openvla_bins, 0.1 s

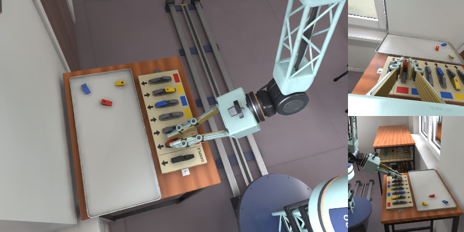R 10 71 790, -87 38 32, -26 -90 36, 15. Base. Camera 805, 13 -40 -91

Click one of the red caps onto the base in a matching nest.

128 129 130 128 128 128 0 128 128 128
